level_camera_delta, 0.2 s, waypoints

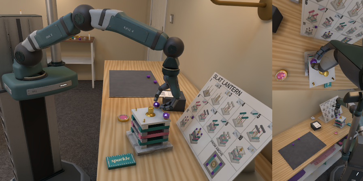R 116 384 793, -55 80 24, 73 60 -32, 21, tips 15 29 124, 21 65 125, 4 65 125. Base. Camera 545, 2 39 92, 100 -5 0

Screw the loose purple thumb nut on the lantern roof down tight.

R500500505500442500501t500499501i500500500m500500500 B500500500
